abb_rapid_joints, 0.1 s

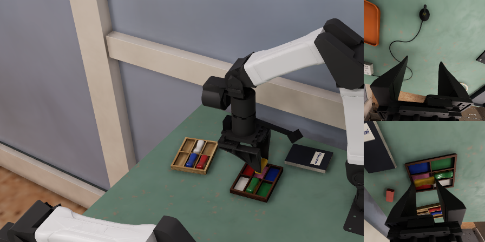R joints 0 10 111 60 89 -2, 320 -298 49, -1 1 -100, -3 100 1, 49. L joints 0 28 72 83 90 2, 398 296 114, -5 0 -100, -3 100 0, 75. Camera -78 725 1002, 41 -69 -60, -89 -45 -9
T_ROB_R: MoveAbsJ [0.3,9.5,111.0,59.9,89.3,-1.6], vmax, fine, tool0;
T_ROB_R: g_MoveTo 48.6;
T_ROB_L: MoveAbsJ [0.3,27.8,72.2,83.0,89.8,1.8], vmax, fine, tool0;
T_ROB_L: g_MoveTo 75.0;

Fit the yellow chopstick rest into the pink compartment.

T_ROB_R: MoveAbsJ [-0.7,10.6,111.0,58.6,89.3,-2.5], vmax, fine, tool0;
T_ROB_R: g_MoveTo 44.0;
